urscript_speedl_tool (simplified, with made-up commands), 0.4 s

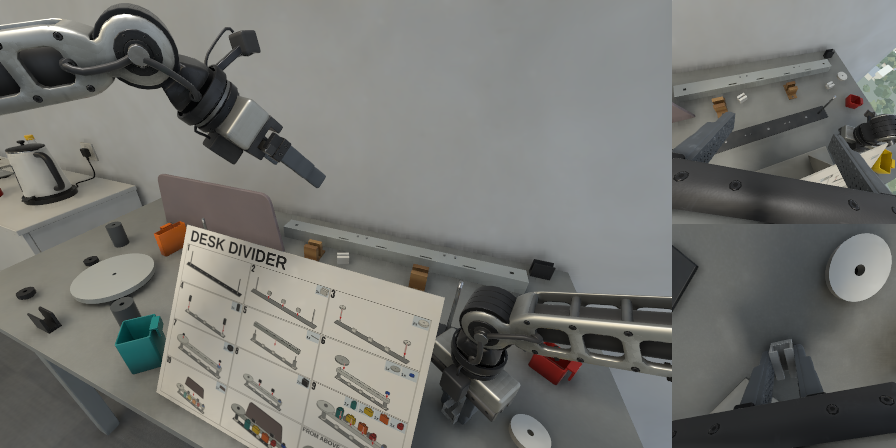R 197 494 254, 0 100 0, 53 0 -85, 23. L -64 138 404, 57 70 44, 61 0 -79, 110. Base. Head 23 30. Camera 1264, 0 51 86, 100 0 0

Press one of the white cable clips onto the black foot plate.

right: speedl(in_tool([0.000, 0.000, -0.079, 0.00, 0.00, 0.00]), a=5)
right: rq_move(224)
left: speedl(in_tool([0.000, 0.000, 0.000, 0.00, 0.00, 0.00]), a=5)
left: rq_move(0)
set_base([0.000, 0.000, 0.000])
set_head([0.00, 0.00])
